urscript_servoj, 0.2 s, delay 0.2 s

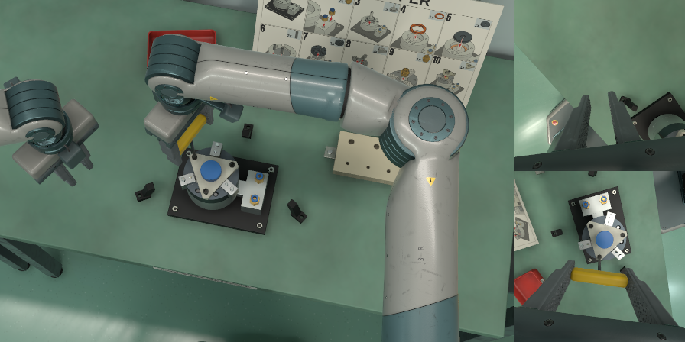R joints 98 2 -88 90 -82 92 -154, 541 115 209, 0 0 -100, -89 46 0, 79. L joints 106 60 -105 128 95 -84 -58, 474 305 159, 0 0 -100, 83 -56 0, 29. Torso joints 680. Base. Camera 119 -40 1328, 32 3 -95, 13 -99 1
servoj([1.7081, 0.0361, -1.5426, 1.5772, -1.4363, 1.6017, -2.6879]) # right
rq_move(98) # right
servoj([1.8458, 1.0523, -1.8362, 2.2283, 1.6550, -1.4706, -1.0131]) # left
rq_move(197) # left
set_torso([0.680])
set_base([0.000, 0.000, 0.0000])

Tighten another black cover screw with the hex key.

servoj([1.7187, 0.0365, -1.5612, 1.5764, -1.4250, 1.5872, -2.2740]) # right
rq_move(118) # right
servoj([1.8457, 1.0521, -1.8362, 2.2270, 1.6554, -1.4708, -1.0142]) # left
set_base([0.000, 0.000, 0.0002])
